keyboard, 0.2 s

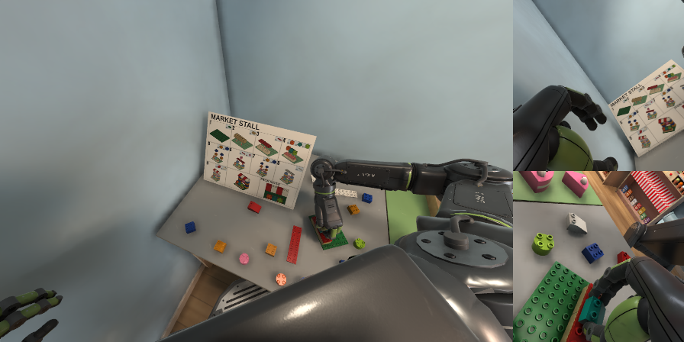R 238 581 230, 1 100 -1, 21 -2 -98, 25, tips 14 27 124, 24 67 125, 6 67 124, -10 43 56, -22 42 51. L -344 366 -5, 33 64 69, -29 77 -57, 42, tips 15 -18 124, 24 -76 126, 6 -75 125, -10 -40 66, -21 -39 59. Base. Head -19 51. Camera 636, 0 77 63, 100 0 0

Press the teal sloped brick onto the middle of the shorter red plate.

R> f7 s1 x15
